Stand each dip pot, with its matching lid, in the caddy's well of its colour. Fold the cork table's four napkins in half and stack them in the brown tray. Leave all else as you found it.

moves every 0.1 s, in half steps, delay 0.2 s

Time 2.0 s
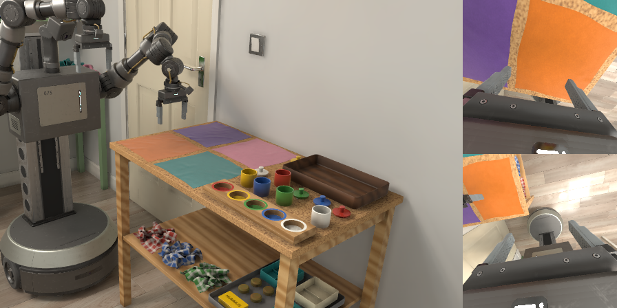C522 R379598677500600500428500431110e307553700 L448652709500600500428500431110e430577770

hold
R500496500 L500496500
R500486500e500486500 L500486500e500486500
R500472500e500470500 L500472500e500472500
R498458501e500458500 L500458500e500458500
R498448501e501458502 L498448501e497454500
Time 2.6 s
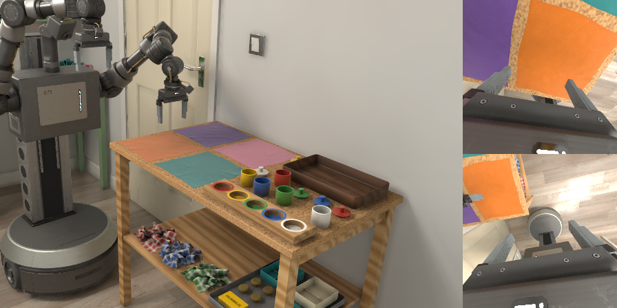C522 R380596677500600500428500431110e307553700 L448651709500600500428500431110e430577770

R500444500e503458503 L497444500e494452499
R500450500e501458502 L499450498e497454500
R500456500e500456500 L500456500e499456498
R500458500e499456498 L500458500e500456500
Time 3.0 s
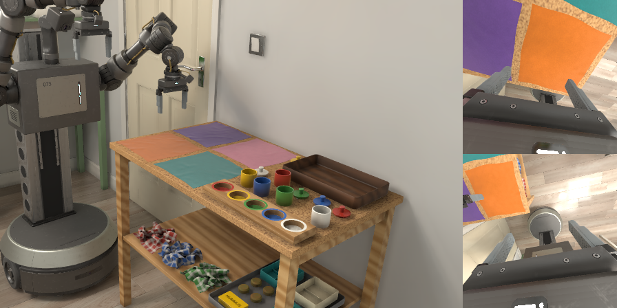C522 R379586677500600500428500431110e307544700 L448640709500600500428500431110e429567770

R499458498e500456500 L500456500e500456500
R497458500e500456500 L500458500e501458502
R500456500e500456500 L500456500e501456502
R500456500e500456500 L500456500e500456500
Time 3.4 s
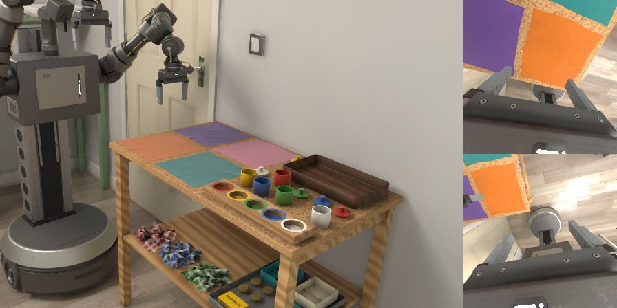C522 R379577677500600500428500431110e307535700 L448631709500600500428500431110e429558770

R500458500e499456498 L500458500e500458500
R500458500e500456500 L500458500e500458500
R500460500e499456498 L500462500e503458500
R498470501e497456497 L498470501e507464502
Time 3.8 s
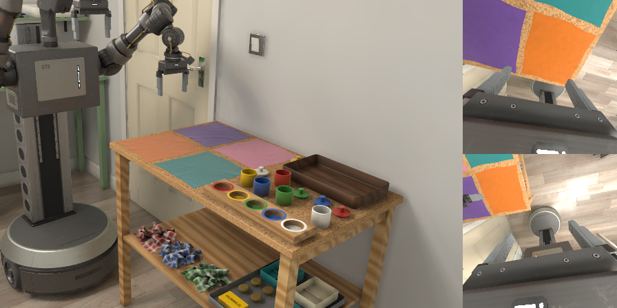C522 R379568677500600500428500431110e307526700 L448622709500600500428500431110e429549770

Re497474497 L498486501
R500496500
hold
L502498499
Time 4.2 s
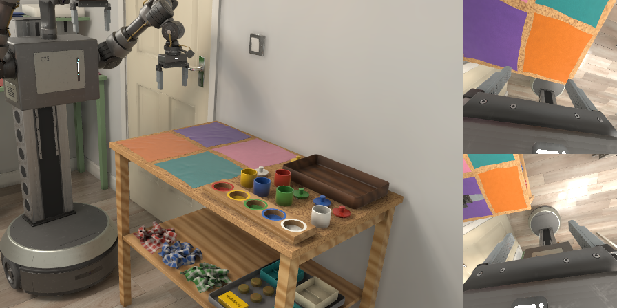C522 R379563677500600500428500431110e307518700 L447618709500600500428500430110e430542770

hold
hold
B500500499
B500500493
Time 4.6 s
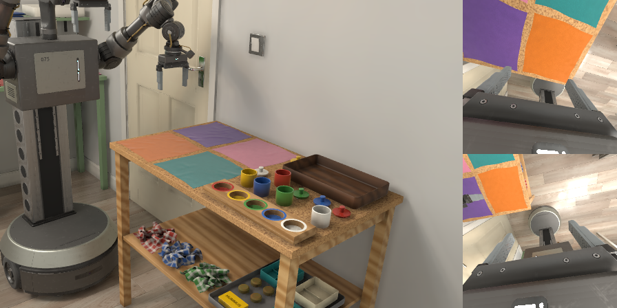C522 R379563677500600500428500431110e307518700 L448618709500600500428500431110e430543770

B500500483
R499500498 B500500472
R496500495 L496498495 B500500463
B500500455
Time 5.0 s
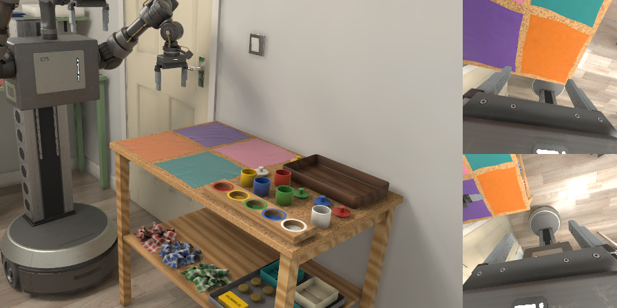C522 R377563675500600500426500433110e306518700 L446618705500600500426500433110e430543767

B500500447
B500500438
L499500498 B500500432
B500500427
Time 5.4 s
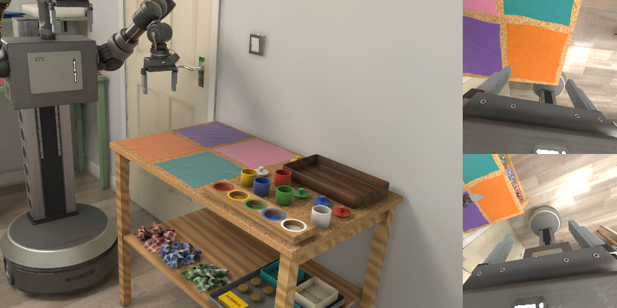C522 R363563665500600500417500444110e297518700 L436617685500600500417500444110e429542751

R496500498 B500500424
B500500421
B500500419
R500498503 B500500417
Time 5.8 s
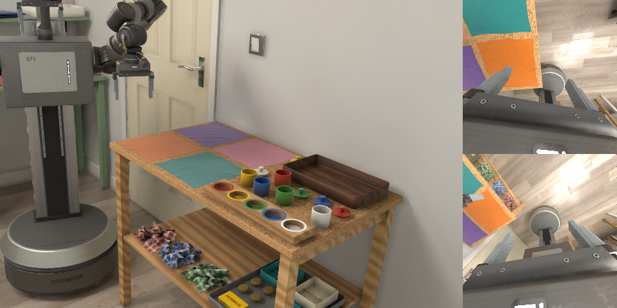C522 R340563655500600500407500464110e284518703 L415618658500600500407500463110e423543724

B500500418
B500500421
B500500424
B500500428
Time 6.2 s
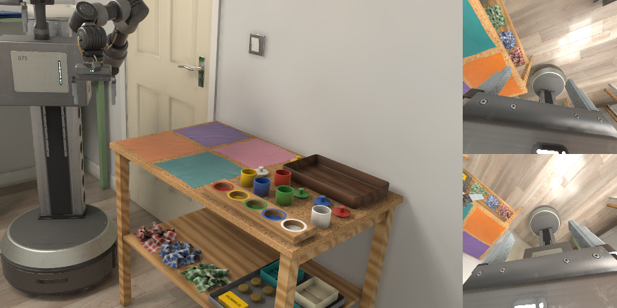C522 R313563650500600500401500487110e270518710 L387618634500600500401500487110e410543697

B500500434
B500500440
B500500448
B500500457
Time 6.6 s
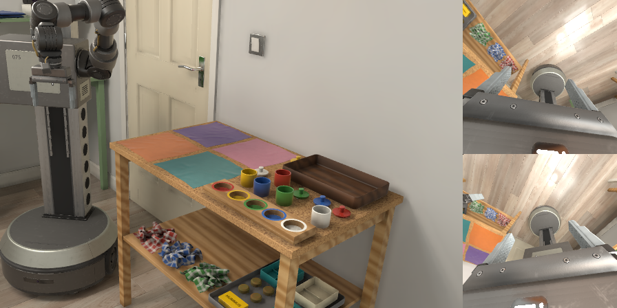C522 R289563650500600500400500508110e259518719 L358618620500600500400500508110e394543676

B500500465
R503500500 L504500502 B500500476
B500500486
R504500499 L504500502 B502500494
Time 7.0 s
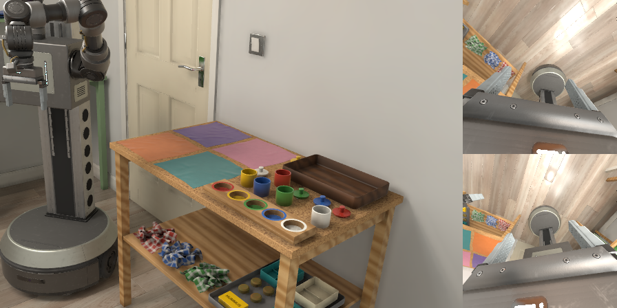C522 R275563653500600500402500520110e254518725 L340618615500600500402500520110e381543665

B511500499
R502500499 L502500499 B525500501
B539500500
B550500500
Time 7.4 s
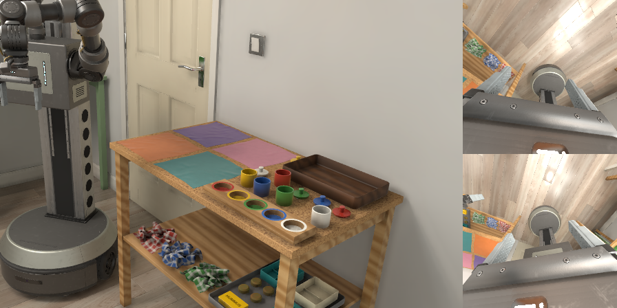C522 R274563652500600499402500522110e252518725 L338617613500600499402500521110e379543661

B557500500
B558500500
B554500499
B545500499
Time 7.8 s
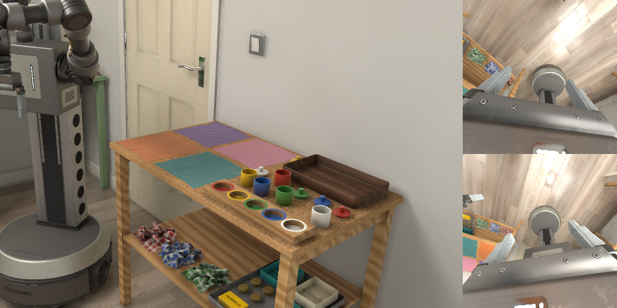C522 R268563629500600500402500522110e248518705 L333618590500600500402500522110e374543642

B532500500
B516500500
B507500503
B506500511
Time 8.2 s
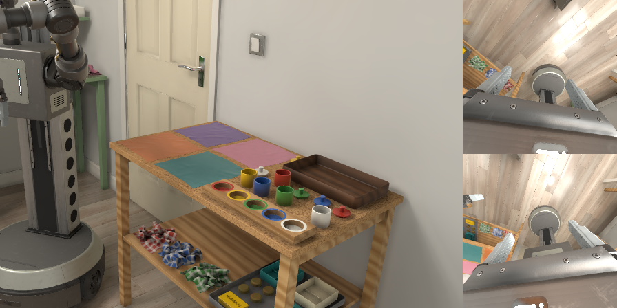C522 R264564612500600501402500522110e244518687 L329618573500600501402500522110e370543623

B511500522
R502502493 B518501531
L504506492 B525501540
B531501549
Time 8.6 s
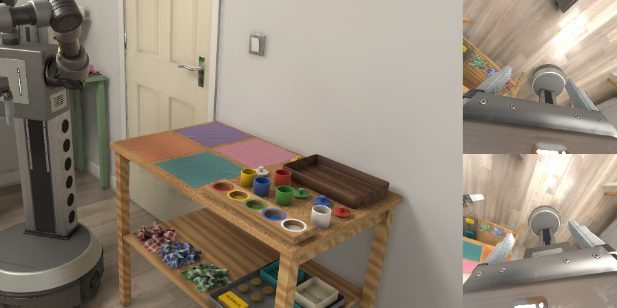C522 R269563609500600499402500518110e244518682 L334617572500600500402500517110e372542622

R503500500 B535502557
B538502565
B543503570
L503500500 B546503575
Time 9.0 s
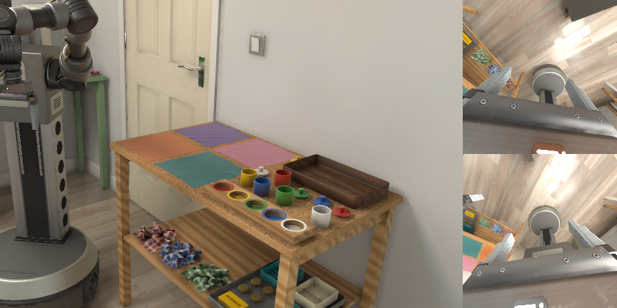C522 R285563592500600500400500502110e249518662 L355617566500600500400500502110e384543621

L503502497 B548503578
B550504581
B551504583
B550504582
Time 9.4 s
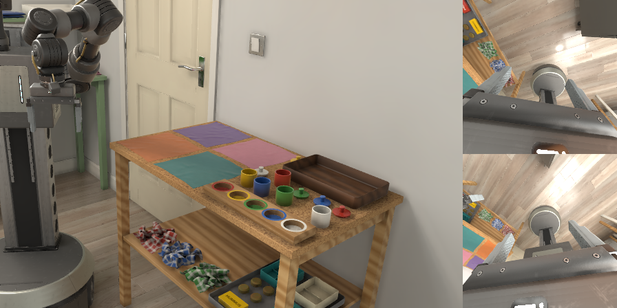C522 R312563573500600500402500480110e261518635 L387618564500600500402500480110e402543624

B549504580
B547504576
R500498503 B545503572
B541503566
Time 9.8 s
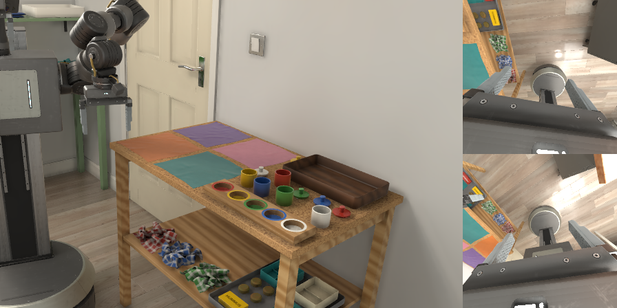C522 R346563561500600500410500457110e281518608 L421618569500600500410500457110e421543632

B537503560
B533502554
L498498501 B528502544
R496500501 B522501535
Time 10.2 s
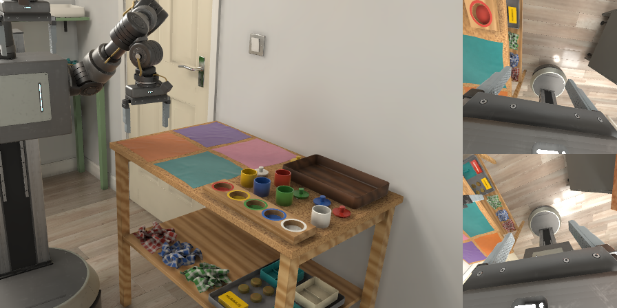C522 R375563557500600500420500440110e303518590 L446618580500600500420500440110e434543642

R493498501 B517501527
L494498499 B510501517
R494498499 L496498498
hold
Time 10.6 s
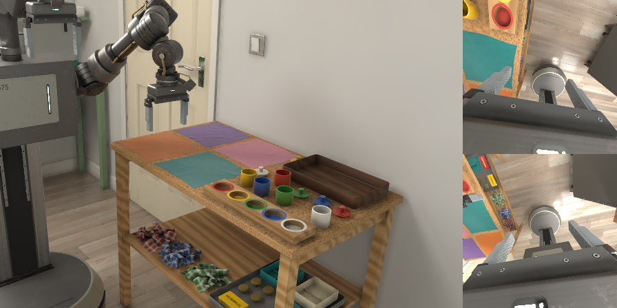C522 R389563556500600500426500433110e316518581 L458618586500600500426500433110e441543647

hold
hold
hold
hold
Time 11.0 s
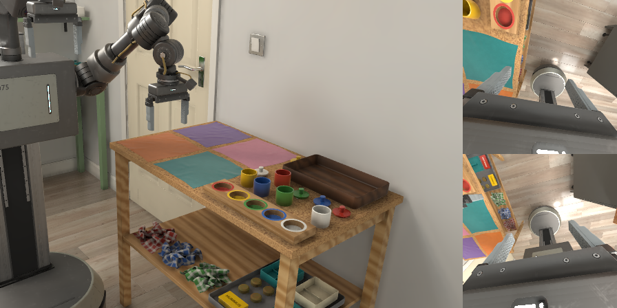C522 R389563556500600500426500432110e317518581 L458617587500600500426500432110e442543648

hold
hold
B501500500
B506500500
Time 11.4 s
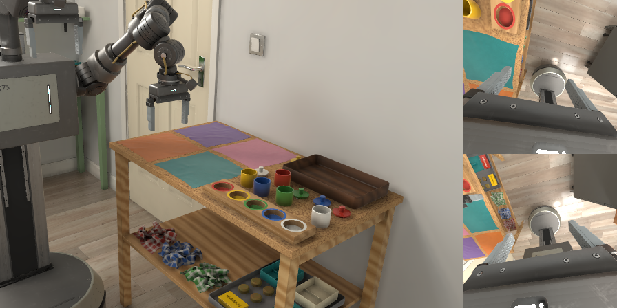C522 R389563556500600500426500432110e317518581 L458617587500600500427500432110e442543648

B516500500
B529500499
B541500496
B550499495
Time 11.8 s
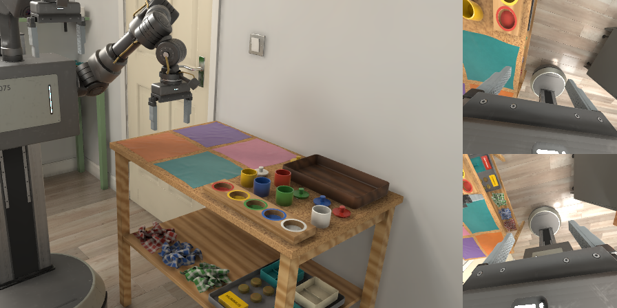C522 R392563555500600500427500431110e320518578 L461617586500600500427500431110e444543647

B557499496
B563499498
B566499499
B566499500
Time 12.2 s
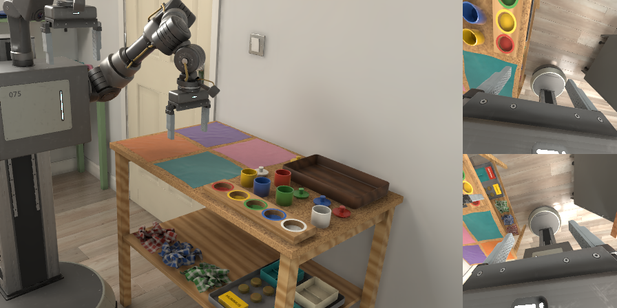C522 R407563537500600500427500432110e333518564 L476617568500600500427500432110e457543632

B564499501
B560499502
B554499502
B545499502
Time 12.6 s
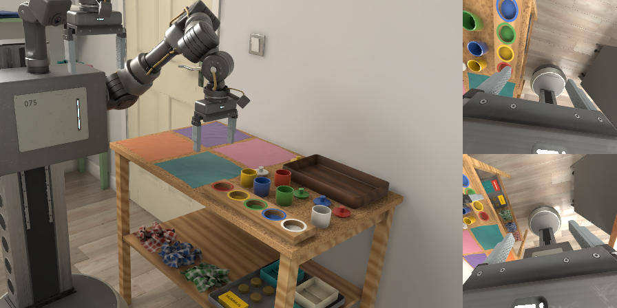C522 R427563517500600500427500432110e352518543 L496618547500600500427500432110e476543611

B535499502
B523499503
B511499503
B504499505
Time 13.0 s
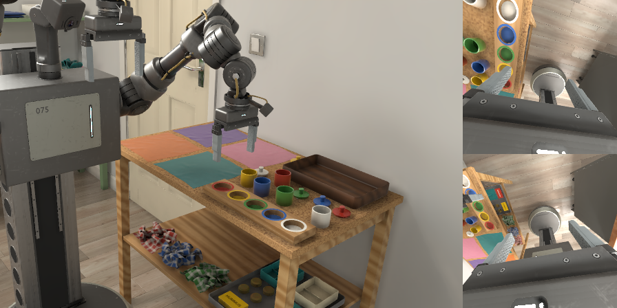C522 R439563503500600500427500432110e366518529 L508618534500600500427500432110e490543597

B504500511
B507500520
B511500529
L506504501 B514500538
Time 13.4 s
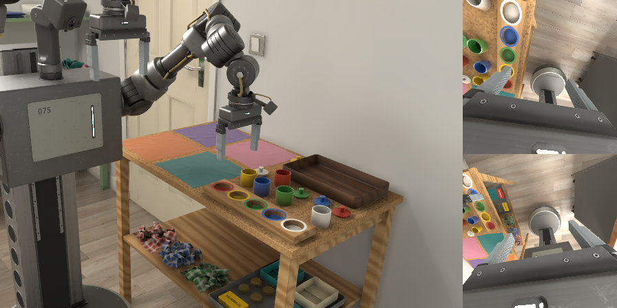C522 R442563504500600500428500430110e369518526 L510617537500600500429500430110e492543596

R504500502 B518500546
B521501554
B524501562
R503502500 B526501568
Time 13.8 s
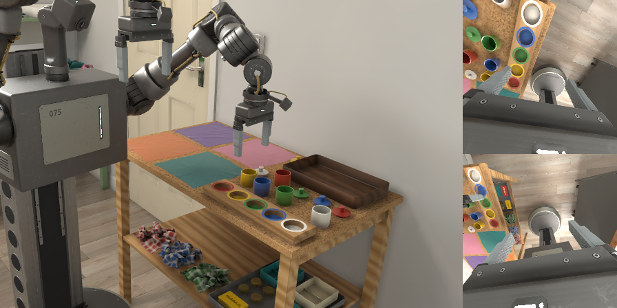C522 R457563509500600500437500422110e380518523 L521617549500600500437500422110e495543605

L503502500 B528502572
L501500502 B530502578
B531502580
B532502584
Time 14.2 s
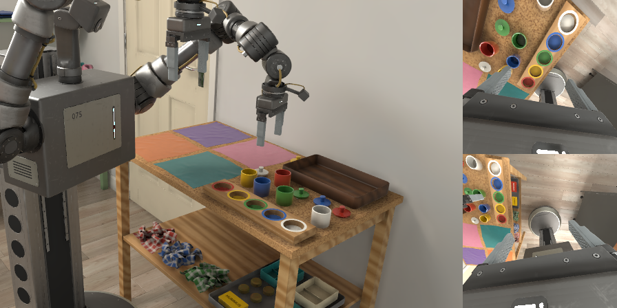C522 R480563521500600500454500411110e401518519 L535618573500600500454500411110e498543623

B533503586
L498500501 B534503587
B533503584
B532503581
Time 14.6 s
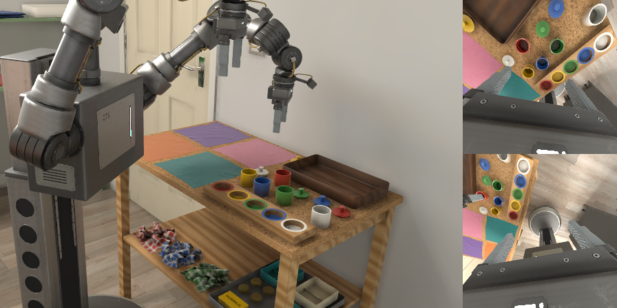C522 R504563542500600500477500403110e428518521 L544617606500600500477500403110e497543645

B531503579
B530502575
B528502569
B526502567
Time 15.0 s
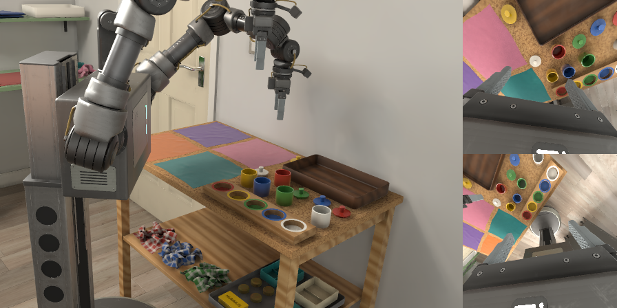C522 R522563568500600500501500400110e453518529 L546618640500600500501500400110e490543666

B523502559
L499498498 B521502553
B518501544
B515501536
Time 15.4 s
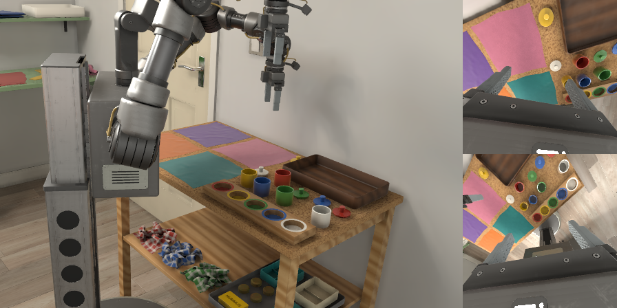C522 R532563591500600500520500402110e472518540 L541618666500600500520500402110e481543682

B511501528
R499498496 L499498496 B508501520
R497498497 B504501510
R499498496 L500498497
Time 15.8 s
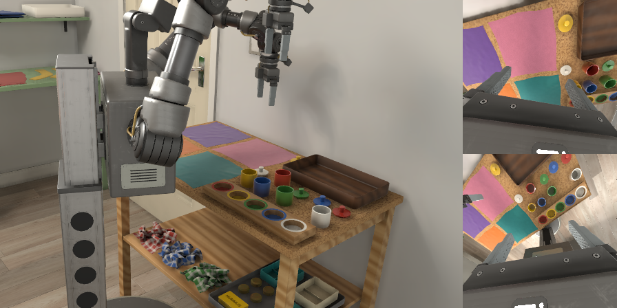C522 R535563603500600500530500404110e482518548 L537618679500600500530500405110e475543689

hold
hold
hold
hold
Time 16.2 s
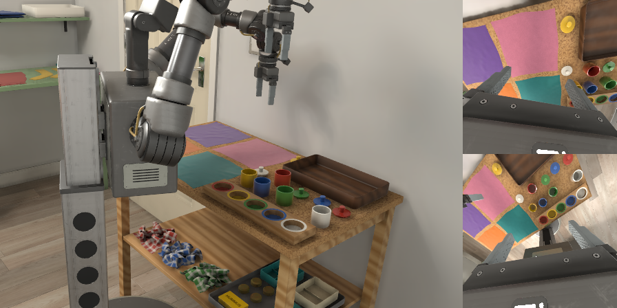C522 R535563604500600500531500405110e483518549 L537617680500600500531500405110e474543690

R498512501500504500496 B500500500
R496524501500510500500
R493540504500518500500
R491554508500524500496
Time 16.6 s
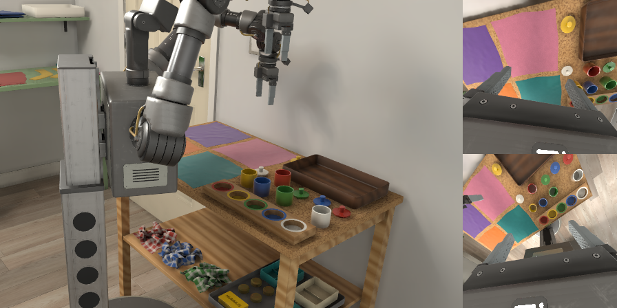C522 R535565604500600500529500404110e483518549 L537617680500600500531500405110e474543690

R491566510500528500496
R489574512500532500496
R489578512500534500496
R488578510500534500496
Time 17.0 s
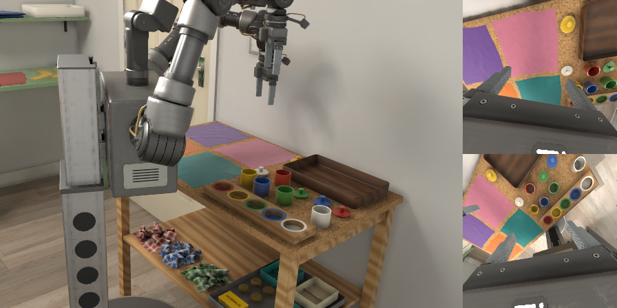C522 R533576606500600500511500401099e486518547 L537617680500600500531500405110e474543690

R486580512500534500496
R487578513500534500496
R487580513500534500496
R489580512502534499496
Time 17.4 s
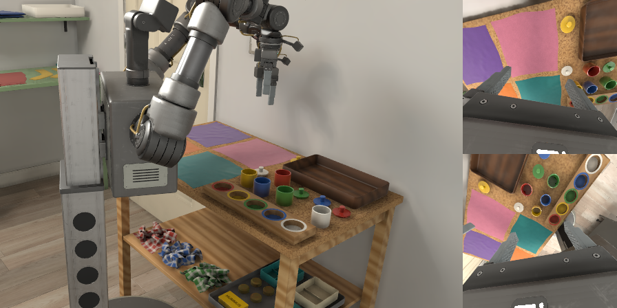C522 R531593609500600500487500401091e494520546 L537617680500600500531500405110e474543690

R488578510502534499496
R488578510501534502496
R486578512501534502496
R487578513500534500496
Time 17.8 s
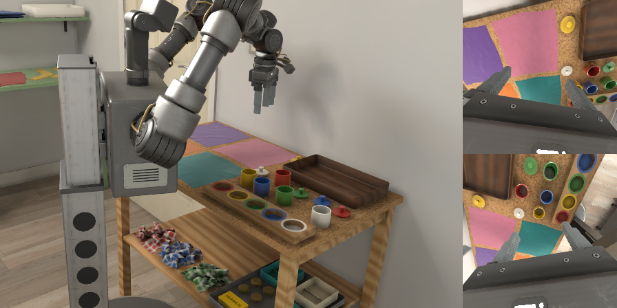C522 R529609611500600500463500407083e503525547 L537617680500600500531500405110e474543690

R487578513500532500496
R488580510500534500496
R488580510500534500496
R489578509500532500496
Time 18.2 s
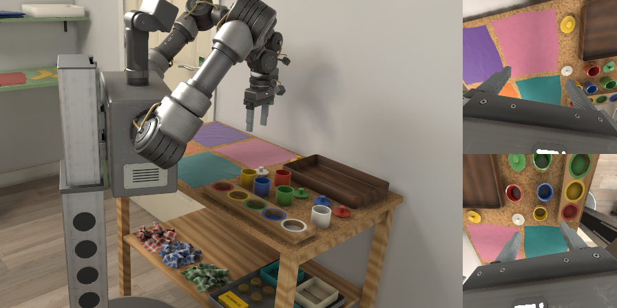C522 R526626614500600500442500419075e512532551 L537617680500600500531500405110e474543690

R492584509502524499500e530542533
R492588506502516499500
R495582504
R498574501
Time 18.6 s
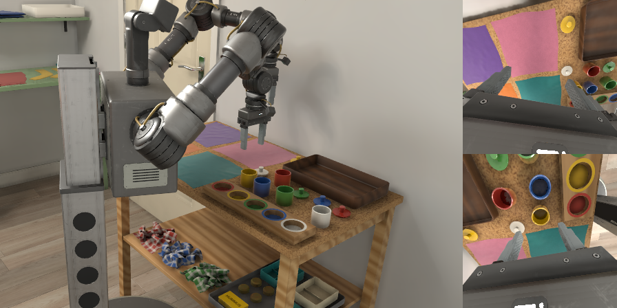C522 R524643616500600500427500432071e520541557 L537617680500600500531500405110e474543690

R500556500500500500500
R499538498
R499518498
hold
